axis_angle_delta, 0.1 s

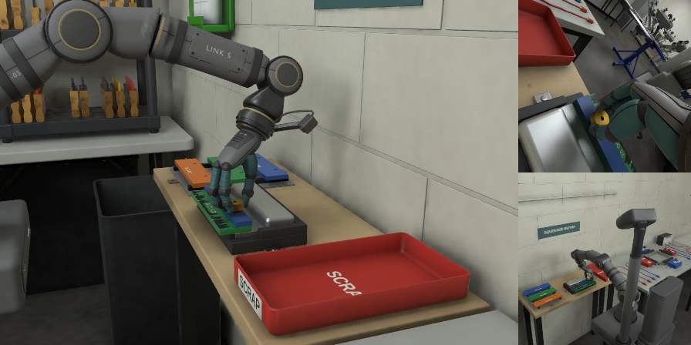R 495 -66 61, 0 0 -100, -93 -37 0, 20, tips 14 23 104, 20 56 105, 5 56 105. Base. Camera 245 -834 342, 34 90 -27, 94 -35 0

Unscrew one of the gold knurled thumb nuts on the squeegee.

position: 0.0 0.0 0.1; rotation: 0.00 0.00 1.00 17.5; gripper: 0.5; thumb: 0.0 1.4 -0.4; index: -0.1 -0.7 -0.2; middle: 0.0 -0.8 -0.2
base: 0.0 0.0 0.0
